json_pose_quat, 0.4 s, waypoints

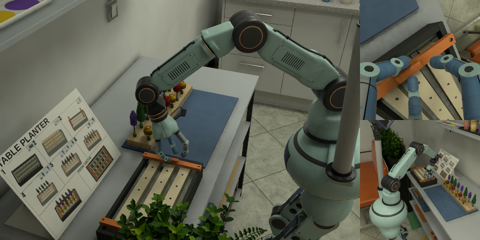R 441 271 106, -37 -1 -93, -47 86 18, 36, tips 0 -26 147, 22 13 146, -27 2 148. Base. Camera 79 1215 981, 28 -76 -59, -94 -35 0
{"arm": {"position": [0.441, 0.271, 0.106], "rotation": [0.182, 0.258, -0.948, -0.047], "gripper": 0.036, "thumb": [0.000, -0.026, 0.147], "index": [0.022, 0.013, 0.146], "middle": [-0.027, 0.002, 0.148]}, "base": [0.000, 0.000, 0.000]}

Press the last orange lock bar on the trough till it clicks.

{"arm": {"position": [0.441, 0.273, 0.084], "rotation": [0.184, 0.257, -0.948, -0.045], "gripper": 0.033, "thumb": [0.000, -0.020, 0.147], "index": [0.017, 0.010, 0.147], "middle": [-0.023, 0.007, 0.146]}}
